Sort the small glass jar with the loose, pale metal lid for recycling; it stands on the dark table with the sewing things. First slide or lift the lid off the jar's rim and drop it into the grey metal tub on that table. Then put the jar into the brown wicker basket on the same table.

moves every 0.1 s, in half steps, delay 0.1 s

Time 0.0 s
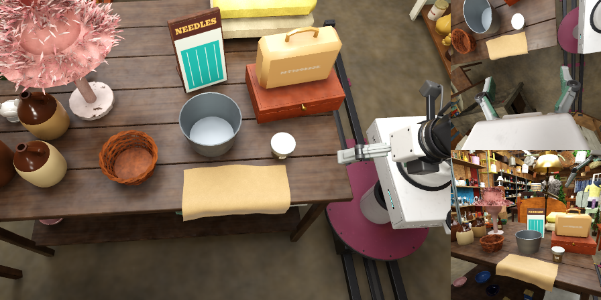C564 R580651323477595522597522505126e695606387

hold
R499506504499504502500
R496514511496510505496
R491530529491522510500
R483550547487534517495
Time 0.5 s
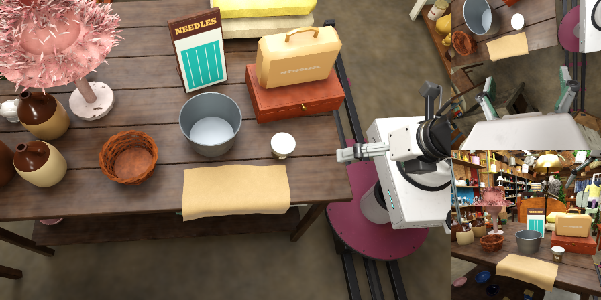C564 R580652324476595522597524502122e696606387

R478570564481548521500
R475584576475558526500
R472592584471566527500
R471594587468568528496
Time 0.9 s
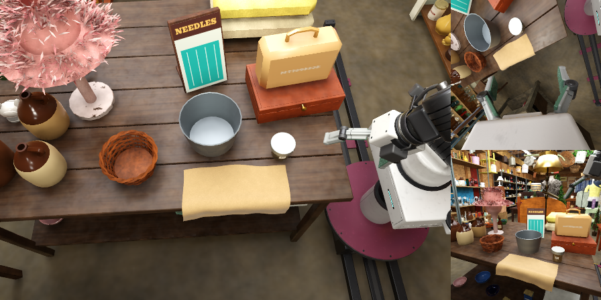C564 R576664335470594518589534470120e704608388

R471594587468568528500
R471594589467566527500
R471596587465566525500
R471596587463566524496
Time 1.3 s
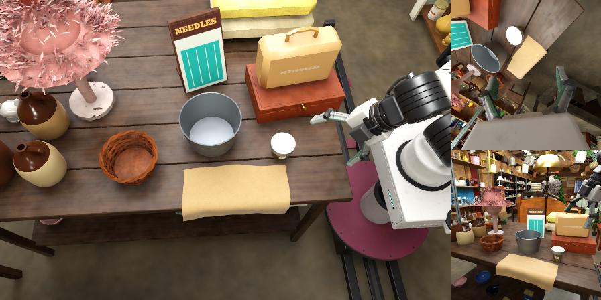C564 R570681350462592513563536431116e714611385

R471596587462564522500
R471596589462560522500
R468598584463558520500
R465602579463558520500
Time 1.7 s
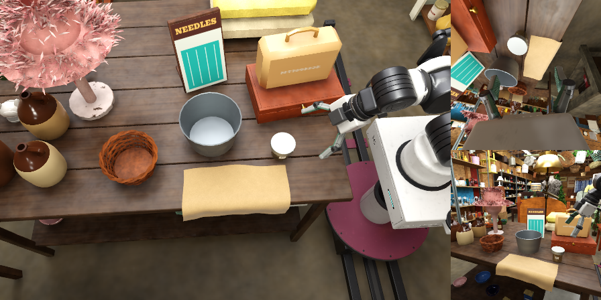C564 R565698365454588507528522407112e716611376

R465600567466552517500
R465596552471542512500
R471578533479528508500
R478558518
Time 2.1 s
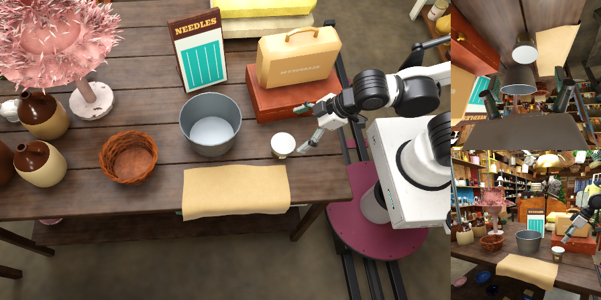C564 R559715376448585504498504400112e705607369

R488534507496506501500
hold
R498506499
hold
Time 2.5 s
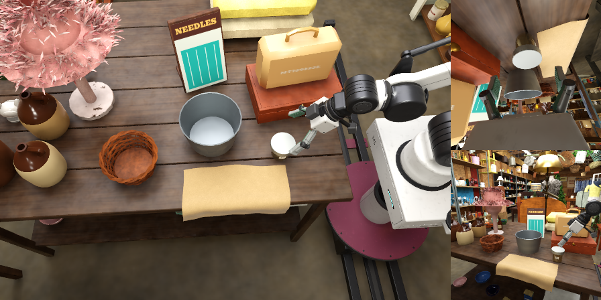C564 R556721378447585503494500400112e695605368

hold
hold
R496508499
R492520498
R485540495
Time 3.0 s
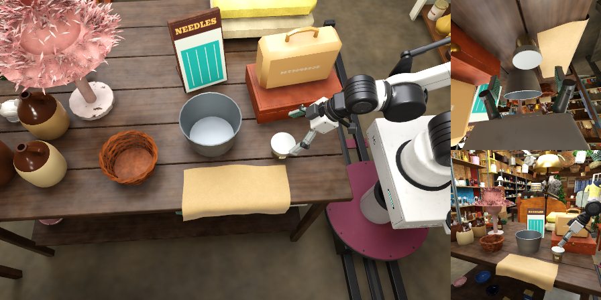C564 R556722378447585504494500400112e694605368

R478558495
R474570496
R473572498500498500500
R477558499
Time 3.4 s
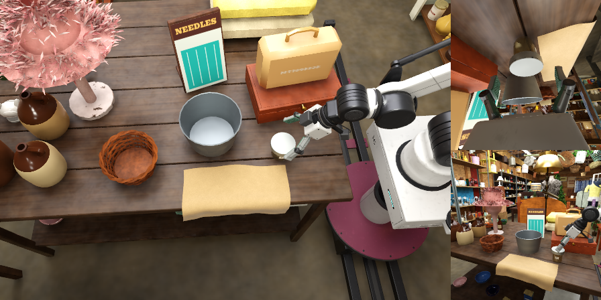C564 R553731377447585504494500400112e682603369

R483540501
R491522501
hold
hold
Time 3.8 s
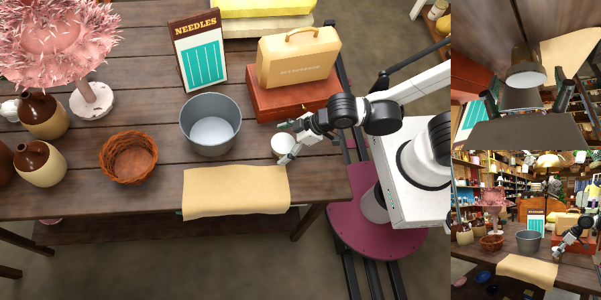C564 R550739377447584503494500400112e668603370

R500500500500500500460
R500500500500500500460
R500500500500500500460
R500500500500500500461
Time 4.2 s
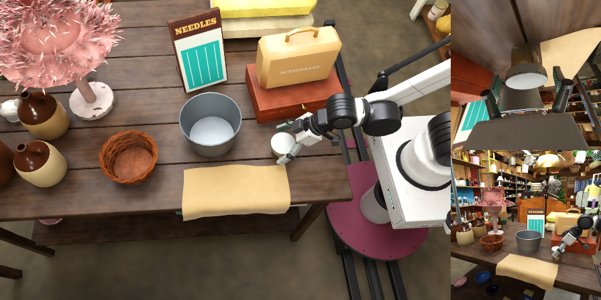C564 R550739377447585503494500400101e667603370

hold
hold
hold
hold
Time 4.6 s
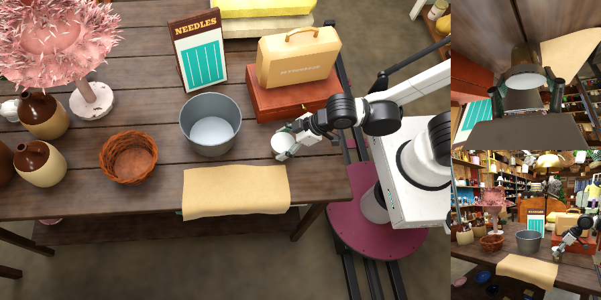C564 R550739377447585503494500400076e667603370

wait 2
R500488500
R500470500500502500500
R496442501
R484418505500504500500
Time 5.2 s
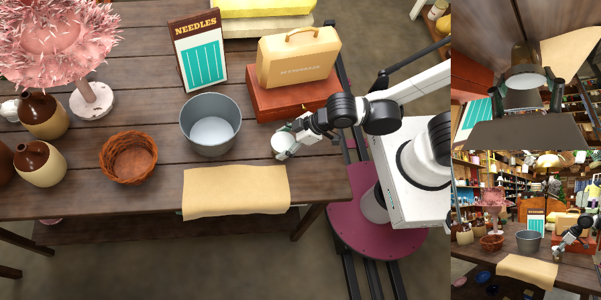C564 R549737377447585503494500400076e670603370

R454412515499504502500
R423418525501504502500
R393438534501504502500
R377458540501506502500
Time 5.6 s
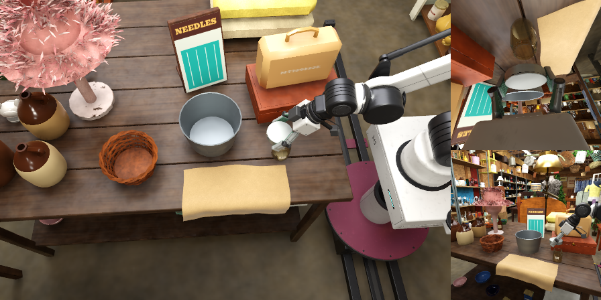C564 R543723379447585504492500400076e678603369

R370478542
R368488543499504502500
R368494541499504502500
R368498541501504502500
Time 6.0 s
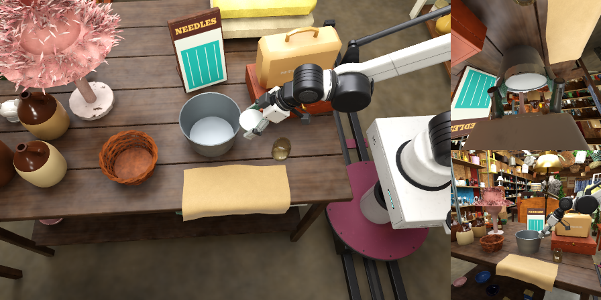C564 R521718386447585506489500401076e661603371

R377500540501504502500
R391500536
R417500527499502502500
R445500517
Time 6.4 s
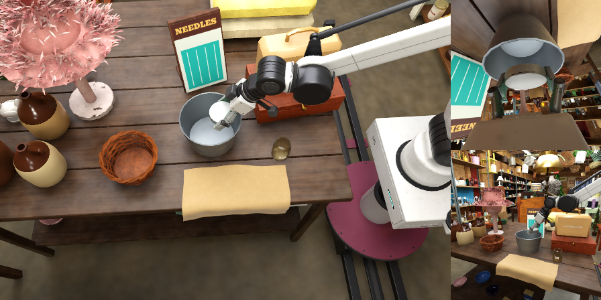C564 R499718392447584507487500401076e642607374

R470500508
hold
R498500501
hold
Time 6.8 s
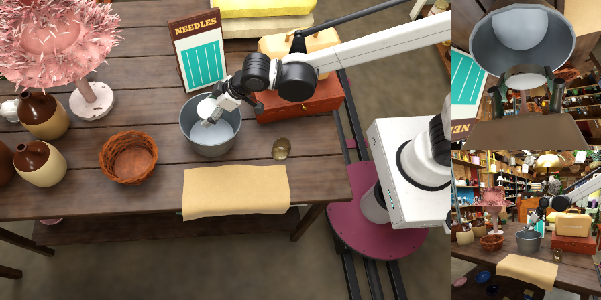C564 R492718394446584507487500401076e636609375

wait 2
R500508500
R500520500
R500542500
R502562501
